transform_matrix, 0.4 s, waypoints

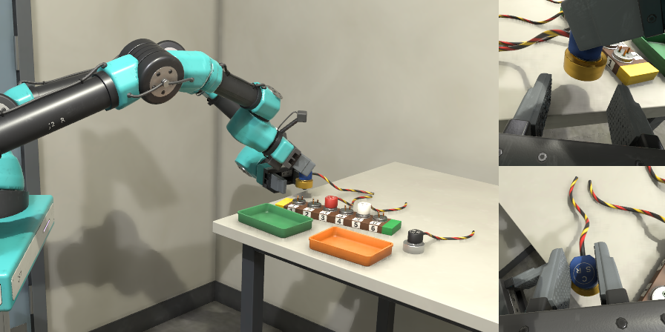R 776 283 87, 81 11 -57, 14 -99 0, 27. L 752 323 27, 49 -87 -9, -87 -49 -1, 58. Camera 486 -1563 609, 8 96 -27, 100 -7 2
right matrix: 0.569 0.138 0.811 0.776 0.078 -0.990 0.115 0.283 0.819 -0.002 -0.574 0.087; gripper: 0.027
left matrix: 0.037 -0.872 0.488 0.752 -0.078 -0.489 -0.869 0.323 0.996 -0.006 -0.086 0.027; gripper: 0.058

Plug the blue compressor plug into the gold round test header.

right matrix: 0.492 0.222 0.842 0.810 0.089 -0.975 0.205 0.192 0.866 -0.026 -0.499 0.147; gripper: 0.000
left matrix: 0.078 -0.869 0.489 0.694 -0.140 -0.495 -0.858 0.396 0.987 -0.002 -0.160 0.082
